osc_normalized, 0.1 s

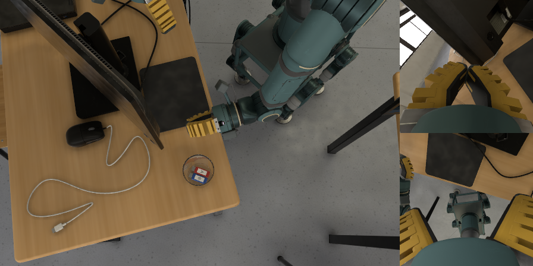R 619 -60 1088, 0 0 -100, 0 -100 0, 87. L 689 137 884, 89 -45 -12, -36 -52 -77, 0. Camera 815 366 1643, -17 -25 -95, -75 66 -4

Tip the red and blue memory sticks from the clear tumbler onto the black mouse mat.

[0.000, 0.000, 0.000, 0.000, 0.000, 0.000, -1.00, -0.022, 0.061, 0.009, -0.049, 0.058, 0.001, 0.08]
